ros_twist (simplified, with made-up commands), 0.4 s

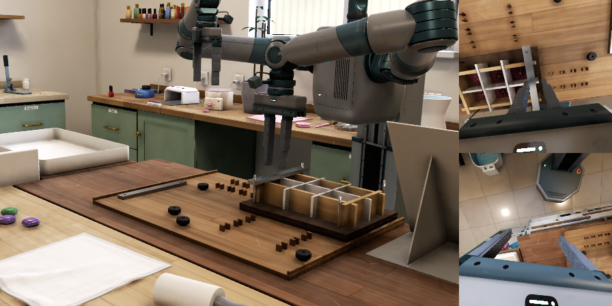R 467 -231 274, 0 0 -100, 0 100 0, 128. L 521 292 118, 4 1 -100, 33 -94 0, 33. Base. Camera 1249 1432 425, -46 -87 -21, -89 46 3

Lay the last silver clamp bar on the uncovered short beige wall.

right_twist: {linear: {x: 0.001, y: -0.001, z: 0.000}, angular: {x: 0.00, y: 0.00, z: 0.00}}
right_gripper: {position: 0.128}
left_twist: {linear: {x: 0.193, y: -0.173, z: 0.021}, angular: {x: -0.02, y: 0.04, z: 0.00}}
left_gripper: {position: 0.033}
cmd_vel: {linear: {x: 0.000, y: 0.000}, angular: {z: 0.000}}
